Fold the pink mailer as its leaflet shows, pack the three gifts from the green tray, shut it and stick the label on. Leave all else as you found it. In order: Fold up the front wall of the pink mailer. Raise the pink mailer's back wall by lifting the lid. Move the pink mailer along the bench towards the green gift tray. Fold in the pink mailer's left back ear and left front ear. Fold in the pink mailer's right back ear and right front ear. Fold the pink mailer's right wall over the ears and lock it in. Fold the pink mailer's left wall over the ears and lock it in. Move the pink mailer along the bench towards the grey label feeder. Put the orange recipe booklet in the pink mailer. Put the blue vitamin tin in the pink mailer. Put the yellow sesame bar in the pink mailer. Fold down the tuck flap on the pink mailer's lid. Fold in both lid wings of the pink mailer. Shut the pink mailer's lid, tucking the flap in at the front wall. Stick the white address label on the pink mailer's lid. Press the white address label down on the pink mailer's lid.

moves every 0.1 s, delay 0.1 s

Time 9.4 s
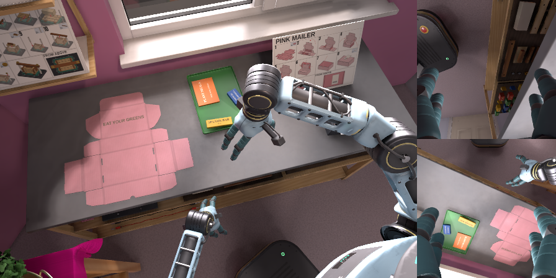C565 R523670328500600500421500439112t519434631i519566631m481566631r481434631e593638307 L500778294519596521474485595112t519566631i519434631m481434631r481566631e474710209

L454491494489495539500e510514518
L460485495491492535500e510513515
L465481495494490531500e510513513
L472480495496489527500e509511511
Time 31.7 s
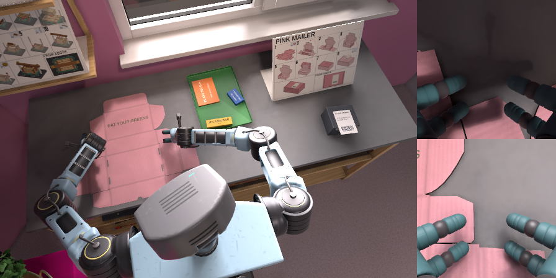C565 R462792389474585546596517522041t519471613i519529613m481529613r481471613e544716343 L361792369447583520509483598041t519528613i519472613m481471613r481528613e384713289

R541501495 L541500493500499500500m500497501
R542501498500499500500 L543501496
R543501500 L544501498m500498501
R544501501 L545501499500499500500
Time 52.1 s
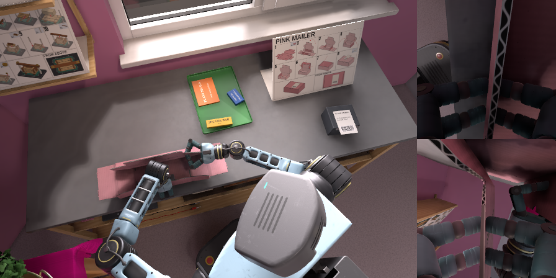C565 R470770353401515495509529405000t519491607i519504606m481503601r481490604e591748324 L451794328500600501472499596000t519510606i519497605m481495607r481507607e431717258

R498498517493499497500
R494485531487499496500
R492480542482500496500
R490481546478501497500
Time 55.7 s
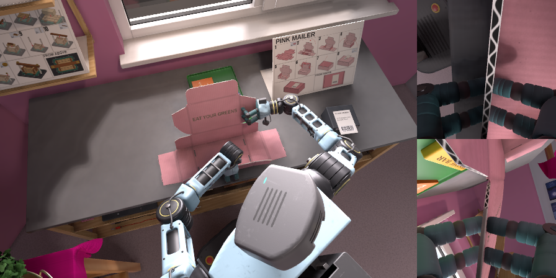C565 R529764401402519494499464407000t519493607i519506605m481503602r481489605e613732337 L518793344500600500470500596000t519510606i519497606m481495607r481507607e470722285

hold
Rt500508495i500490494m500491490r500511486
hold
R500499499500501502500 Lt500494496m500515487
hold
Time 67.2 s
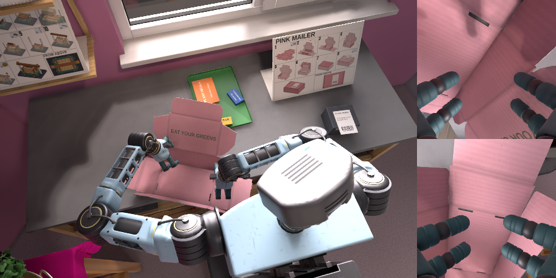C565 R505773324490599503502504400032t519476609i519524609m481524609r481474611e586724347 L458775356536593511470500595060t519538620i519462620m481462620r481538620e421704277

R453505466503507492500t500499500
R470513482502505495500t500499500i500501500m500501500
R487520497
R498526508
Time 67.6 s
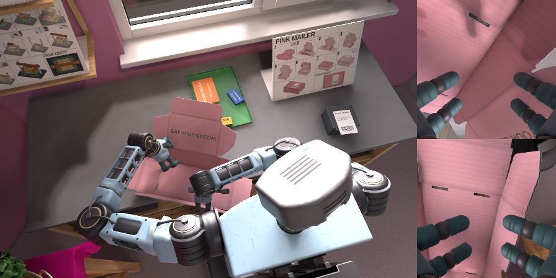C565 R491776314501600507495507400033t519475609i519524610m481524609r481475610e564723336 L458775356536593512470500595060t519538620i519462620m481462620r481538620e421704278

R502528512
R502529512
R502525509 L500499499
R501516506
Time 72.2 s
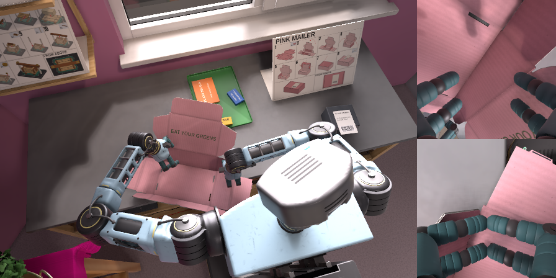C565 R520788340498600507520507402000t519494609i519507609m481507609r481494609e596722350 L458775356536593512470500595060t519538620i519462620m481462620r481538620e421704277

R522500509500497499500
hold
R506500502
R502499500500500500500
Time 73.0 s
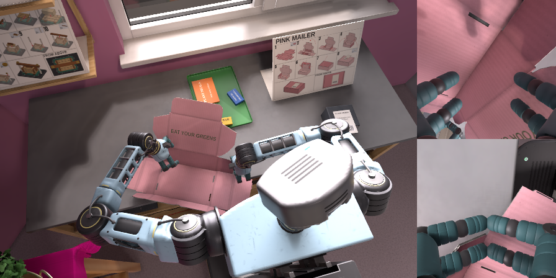C565 R528788344498600507524507403000t519494609i519507609m481507609r481494609e604720352 L458775356536593511470500595060t519538620i519462620m481462620r481538620e421704277

R528497494 L487485444498510508500t500495499i500507499m500507499r500493499
R531494495500500501500t500500499m500499499 L485487437497515511500t500496497i500505496m500505496r500495496
R535486508498500505500t500492509i500507509m500507509r500493509 L484490436496519514500t500497496i500504496m500504496r500496496
R539476524495500509500t500470520i500528520m500528520r500471520 L484493436495521515500t500497495m500503495
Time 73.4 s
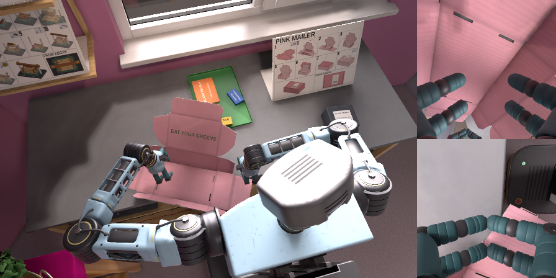C565 R537787343497600507524507403000t519494609i519507609m481507609r481494609e611719351 L454770339528596507481498598043t519530615i519471615m481471616r481529615e418696266

R542469536493499513500t500457521i500543521m500542521r500454521 L489500436495522516500t500498496i500502496m500502496r500498496
R543466541493499515500t500463513i500536514m500536514r500461514 L495508436495522516500t500498497i500502497m500502497r500498497
R543464542493499516500i500527505m500527506r500473505 L501515435495522516500t500497499i500503499m500503499r500497499
R543464543493500515500t500490500i500513501m500513501 L504520440495521515500t500493496i500511495m500511495r500489495
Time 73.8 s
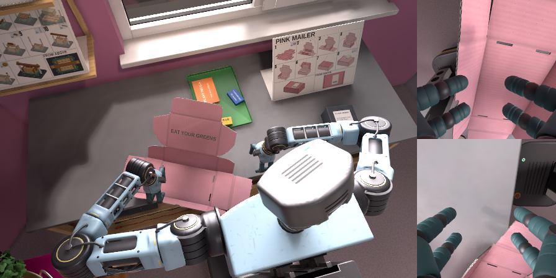C565 R550777353483599500524504403076t519452631i519545631m481544631r481455631e631711348 L449771318511599498505501600036t519526610i519474611m481474611r481526611e418686255

R543464543493500515500t500496500 L505522461496515511500t500501500i500500499m500500499r500500499
R540466541494500515500i500502500 L505524485t500502501
R529475530496500511500 L504525504i500495501m500495501
L504526511t500501501
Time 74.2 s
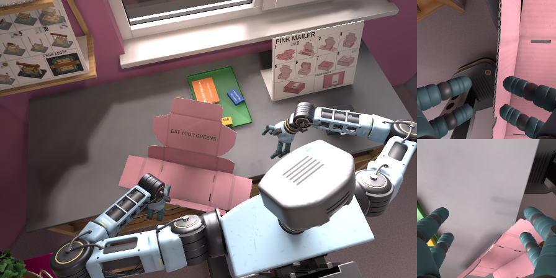C565 R563766367467594492524501403091t519447631i519553631m481553631r481447631e648701340 L450779306499600494520506598033t519525610i519476609m481476609r481524609e418684252

L503526514
L503525513t500497499i500505500m500505500r500495500
L502518509
Lt500497499
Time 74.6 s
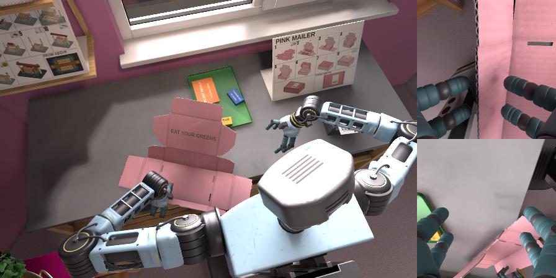C565 R565764370464593491524500403090t519447631i519553631m481553631r481447631e651699338 L451787311499600493520507598031t519524610i519477609m481477609r481523609e418692258

Lt500495500i500505500m500505500r500495500
Lt500495500i500505500m500505500r500495500
Lt500495500i500505500m500505500r500495500
Lt500495500i500505500m500505500r500495500
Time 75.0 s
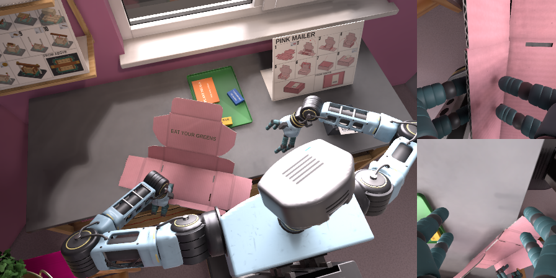C565 R565764369464593491524500403090t519447631i519553631m481553631r481447631e651699338 L451789312499600493520507598020t519519609i519482609m481482609r481518609e418694259

Lt500495500i500505500m500505500r500495500
Lt500495500i500505500m500505500r500495500
Lt500495500i500505500m500505500r500495500
Lt500495500i500505500m500505500r500495500
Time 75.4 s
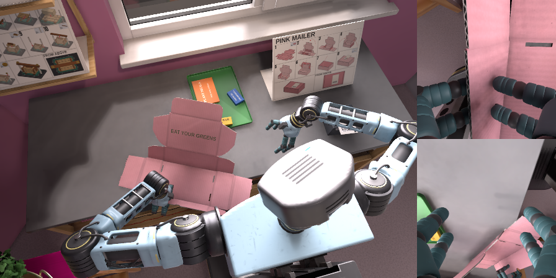C565 R565764369464593491524500403090t519447631i519553631m481553631r481447631e651699338 L451789312499600493520507598009t519513609i519488609m481488609r481512609e418694259

Lt500495500i500505500m500505500r500495500
Li500501500m500501500r500500499
Lt500497496i500506495m500506495r500494495
Lt500493493i500511490m500512490r500489491
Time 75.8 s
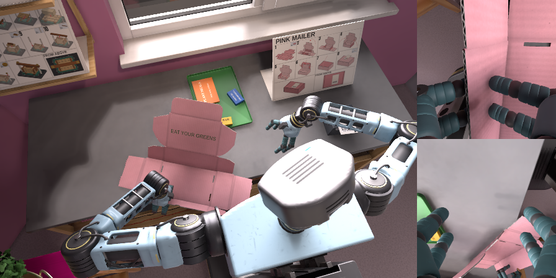C565 R565764369464593491524500403090t519447631i519553631m481553631r481447631e651699338 L451788312498600493520507598004t519510610i519490610m481490610r481510610e418694259

Lt500490491i500515486m500515486r500486488
Lt500492493i500514488m500514488
Lt500492495i500512491m500512491r500487491
Lt500493495i500510493m500510493
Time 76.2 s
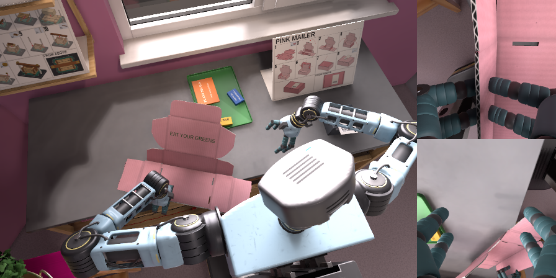C565 R565764369464593491524500403090t519447631i519553631m481553631r481447631e651699338 L452788312499600494520506598000t519508607i519494606m481494606r481508607e418694259

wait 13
L504498503500498500500
L509496508500495500500
L516496515500491500500
L522497521499488500500e502518522
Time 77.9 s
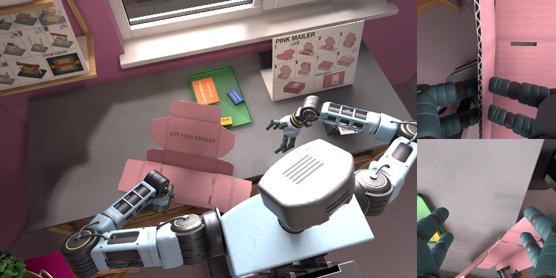C565 R565764369464593491524500403090t519447631i519553631m481553631r481447631e651699338 L452788313499600494518506598000t519508607i519494606m481494607r481507607e418695259

L525498525500486500500
L527499526500485500500
R500500499 L527499525500485501500
L528500524500486500500
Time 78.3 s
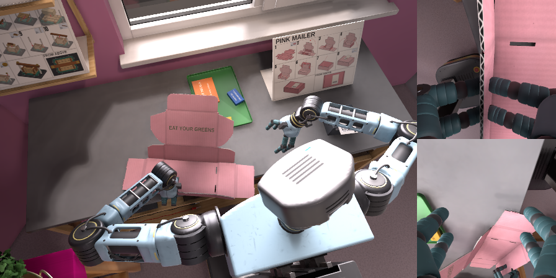C565 R565764369464593491524500403090t519447631i519553631m481553631r481447631e651699338 L460787320500600493504507600000t519508607i519494606m481494607r481507607e419701267

L530500523500488500500
L531500521500489500500
L533499519500490500500
L533499517500490500500
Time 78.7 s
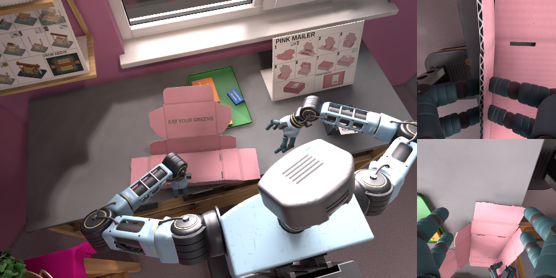C565 R565764369464593491524500403090t519447631i519553631m481553631r481447631e651699338 L469787328501600493489507599000t519508607i519494606m481494607r481507607e422709276

L535499515501492500500
L535500513501494500500
L536500511i500509493r500488489
L537500509
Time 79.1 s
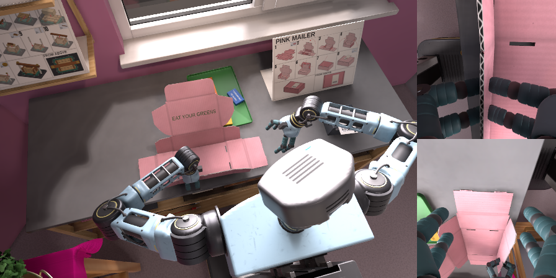C565 R565764369464593491524500403090t519447631i519553631m481553631r481447631e651699338 L480787333502600493479507598000t519508607i519494606m481494607r481507607e427715284

L537500508500499500500
L537499508
L535500507
L533500507
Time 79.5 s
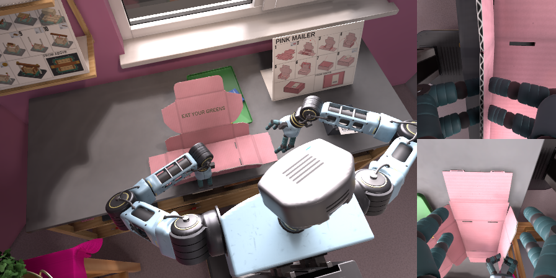C565 R565764369464593491524500403090t519447631i519553631m481553631r481447631e651699338 L492787337502600493478507597000t519508607i519494606m481494607r481507607e434721291

L528501506
L523502505
L515502502
L508501501500500500500
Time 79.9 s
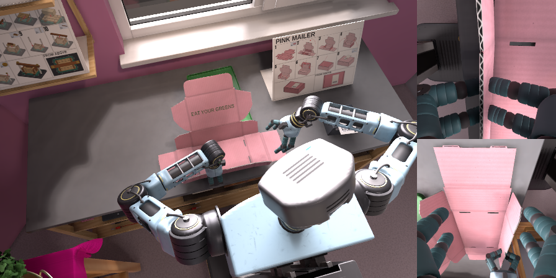C565 R565764369464593491524500403090t519447631i519553631m481553631r481447631e651699338 L503788339501600493477507597000t519508607i519494606m481494607r481507607e441725298

hold
Li500509494
hold
hold
hold
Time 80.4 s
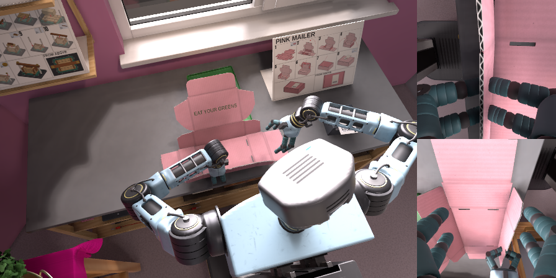C565 R565764369464593491524500403090t519447631i519553631m481553631r481447631e651699338 L504788339502600493477507597000t519508607i519494607m481494607r481507607e442725298

hold
L498501499
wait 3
R482511498e488506511 Lt500492493i500511492m500512490r500486487
R465523497 Lt500490492i500513491m500514489r500484485
R451532497500501500500 Li500513490m500514488r500484484
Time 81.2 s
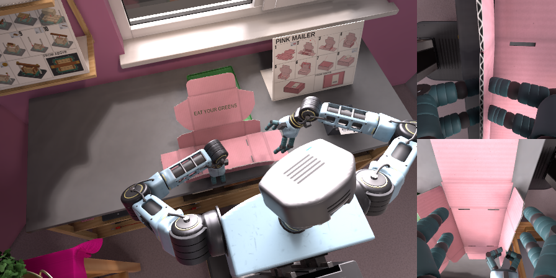C565 R563765369464593491524500403091t519447631i519553631m481553631r481447631e650699338 L504788339501600493477507597000t519508607i519494607m481494607r481507607e441725298

R446535496
R445536495
R446536495 Lt500493494i500510492m500511491r500487488
R450535495501501501500 Lt500497498i500504497m500504497r500495496
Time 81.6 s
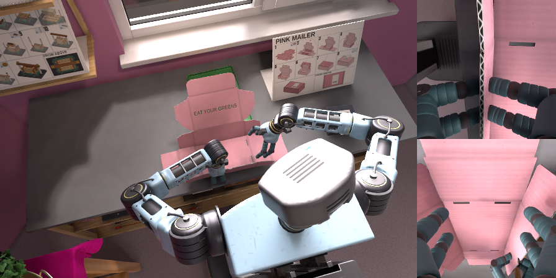C565 R546777369464593491523499403091t519447631i519553631m481553631r481447631e637707346 L504788340501600493478507597000t519507607i519494607m481494607r481507607e441725298

R457534496 Lt500501500i500499500m500499500r500501500
R471531497 Lt500503500i500497500m500497500r500503500
R484528498 Lt500505500i500495500m500495500r500505500
R494519499 L500500499t500516501i500482501m500482501r500518501
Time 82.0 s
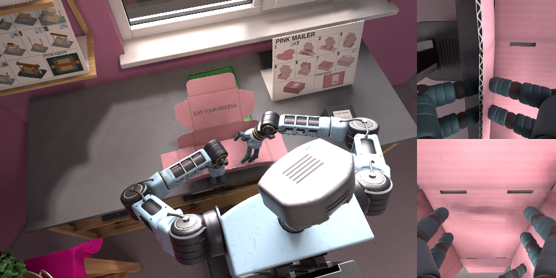C565 R533788368464593491523499403091t519447631i519553631m481553631r481447631e624715350 L504788339501600493478507597002t519510607i519492607m481491607r481509607e441725298

Lt500528512i500467512m500467512r500531512
Lt500522511i500473512m500474512r500526512
L500499500i500483510r500516510
Ri500499501 L500495498t500505504m500495504r500506504
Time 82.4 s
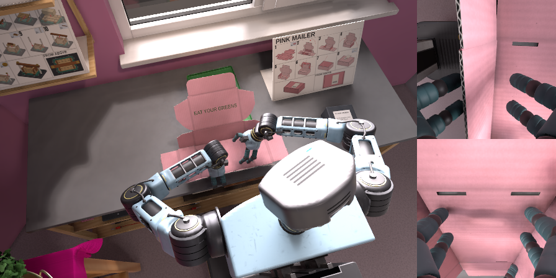C565 R532790368464593492522500403092t518446631i519554630m481553631r481447631e622717350 L504788339501600493477507597053t519534618i519465617m481465618r481535618e441725298

Rt501501501i500498501 L501491495t500503502
L502484491
L503477488
Ri500497501 L503467489
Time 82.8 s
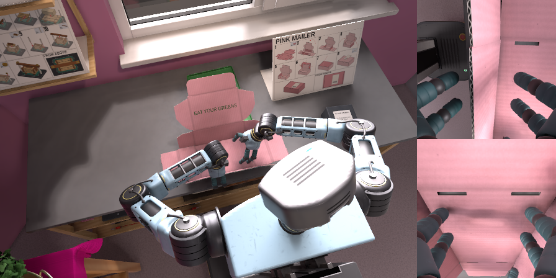C565 R532790368464593492522500403092t518447631i519554630m481553631r481447631e621717350 L504785337501600494477507597060t519538620i519462620m481462620r481538620e441725298

Rt501501500 L499460493500499499500
Ri500497502 L482462505502499496500
L463469517503498493500
Ri500496502 L448475526504498490500
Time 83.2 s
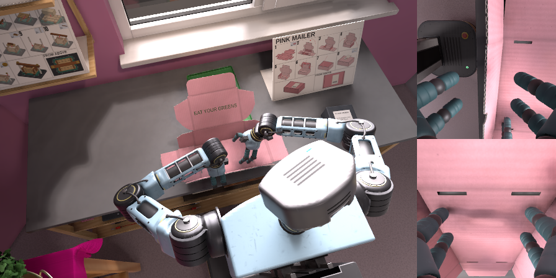C565 R532790368464593492522500403092t518447631i519554631m481553631r481447631e621717350 L502773336504600495477506597060t519538620i519462620m481462620r481538620e437721297

Rt501501501 L442479530505498488500
L440486531506498488500
Ri500495502 L440495531506497488500
L441508531506497488500
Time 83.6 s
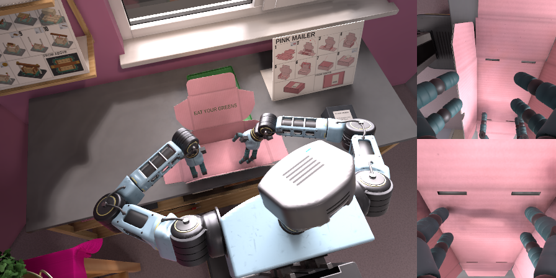C565 R532790368464593492523500403092t519447631i519554631m481553631r481447631e621717350 L484767346517599500475504597060t519538620i519462620m481462620r481538620e427713288

Rt501502500 L441518531507497488500
Ri500495501 L441524531507497488500
L444525529507497489500
Ri500494501 L460519520505498492500
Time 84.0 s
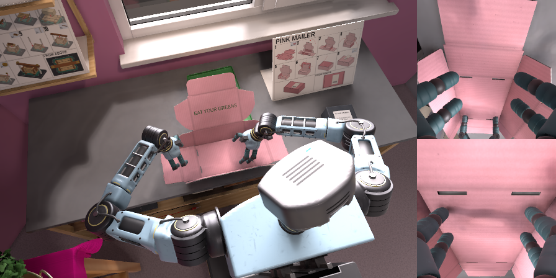C565 R532790368464593491523500403092t519447631i519554631m481553631r481447631e621717350 L465772356531595507473502596060t519538620i519462620m481462620r481538620e424709281

L478511511
Ri500493502
hold
Rt501502501
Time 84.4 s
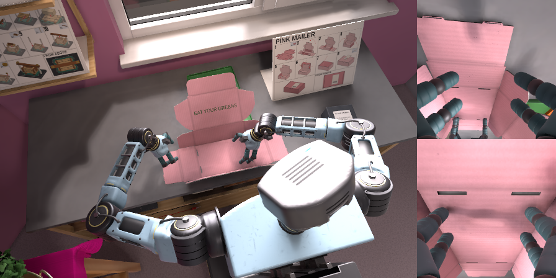C565 R532790368464593492523500403092t519447631i519554631m481553631r481447631e621717350 L457776361536593511472500596060t519538620i519462620m481462620r481538620e424710281

Ri500493502
R501508498500501501500
Ri500492502
L502500501
Rt500503501
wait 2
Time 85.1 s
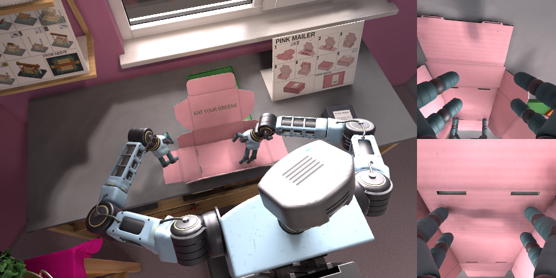C565 R532790368464593491523500403092t519446631i519554631m481553631r481447631e621717350 L458776361536593511471500596060t519538620i519462620m481462620r481538620e424711281

Rt501504501i500492502
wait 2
L496509516
L493518533
Rt501505501i500491502 L492527545500498500500
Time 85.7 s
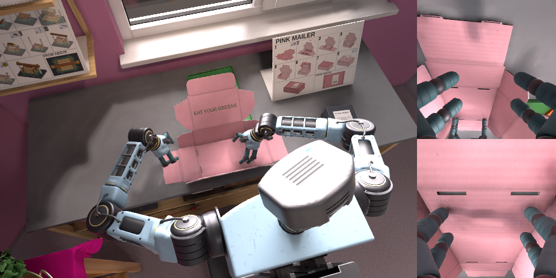C565 R532790368464593492523500403091t518446631i519554631m481553631r481447631e621717350 L458776362536593511471500596060t519538620i519462620m481462620r481538620e425711282

L496531546
L510529532501502499500
L524522515501509498500
L525506494502515498500
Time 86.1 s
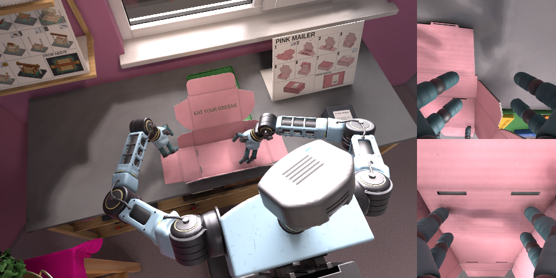C565 R532790368464593492523500403091t518446631i519554631m481553631r481447631e622716350 L456785375537592510471501596060t519538620i519462620m481462620r481538620e433717295

L520491479501518499500
Rt501505501 L515486470501519498500
Ri500490501 L516487468500519497500
L522492471500518497500
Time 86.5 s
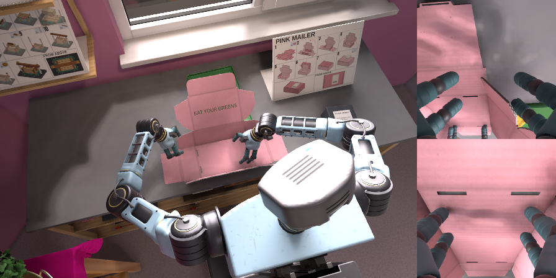C565 R532790368464593492523500403091t518446631i519554631m481553631r481447631e622716350 L463785371540591505489500599060t519538620i519462620m481462620r481539620e433718294

L529494477500516497500
L537496486500510500500
Rt501506501i500489502 L538496493499503502500
L518493492499495503500r500499500
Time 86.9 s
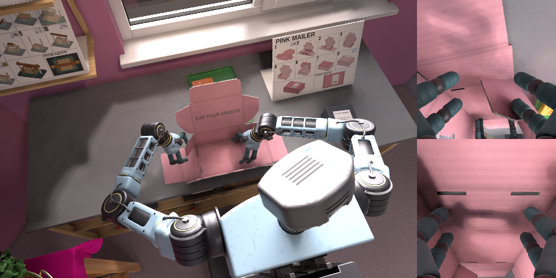C565 R532790368464593492522500403092t518446631i519554631m481553631r481447631e622717350 L473783363542591498507499600060t519538620i519462620m481462620r481538620e432718291

L491488487499489502500
L469485482500485501500
L461485478500485500500
L468490469500488500500
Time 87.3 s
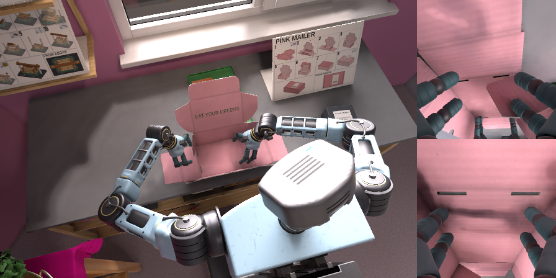C565 R532790368464593492522500403092t518446631i519554631m481553631r481447631e622717350 L473780359540592502497500600060t519538620i519462620m481462620r481538620e428715286

L478497459499493502500
Rt501507502i500488503 L488504452
L494509451499499502500
L502516453499501502500
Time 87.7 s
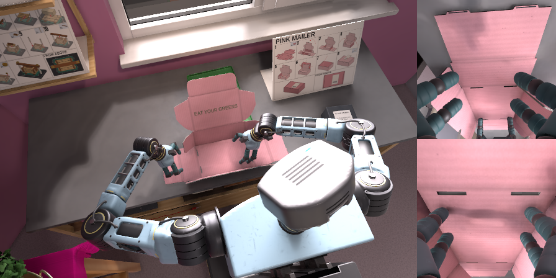C565 R532790368464593492523500403091t519446631i519554631m481553631r481447631e622717350 L463778346538592506486499599060t519538620i519462620m481462620r481538620e421706270

Rt501507501i500488502 L510523459499502501500
Rt500504500i500492501m500495500r500504500 L521525475500498498500
Rt500507501i500488501m500489501r500510501 L527522495500491496500
Rt500511501i500482501m500483501r500516501 L520511516501484496500
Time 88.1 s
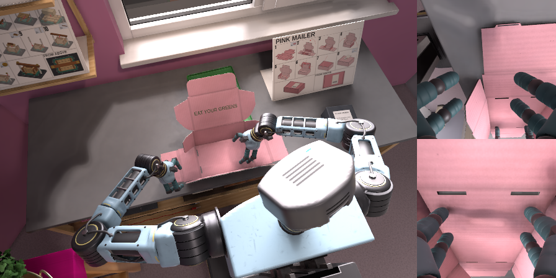C565 R532790368464593492523500403091t518446631i519554631m481553631r481447631e621717350 L465784334537593506487499599060t519538620i519462620m481462620r481538620e420704265

Rt500510501i500486501m500490501r500510501 L508501531500480498500
Rt500507501i500489502m500498501r500502500 L502495541500479499500e505512519
Rt501505501i500492502m500505500r500496500 L506494545500480500500
R500508499t501503501i500494502m500507500r500493500 L519494543499487504500
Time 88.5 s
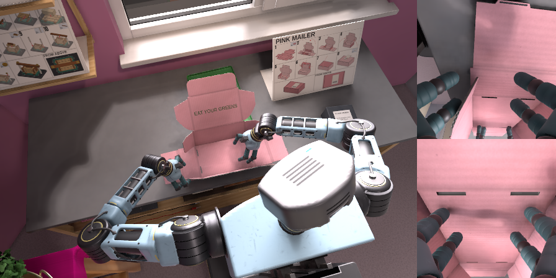C565 R532790368464593492522500402090t518447631i519554631m481540632r481459632e622717350 L470786342539591513468500595060t519538620i519462620m481462620r481538620e422709269

Ri500495501m500507499r500494499 L528492536498495507500
Rt501502500i500496501m500506499r500494499 L524482524498500507500
Rt501501500 L510472513
Ri500496501m500503500r500497500 L499463505
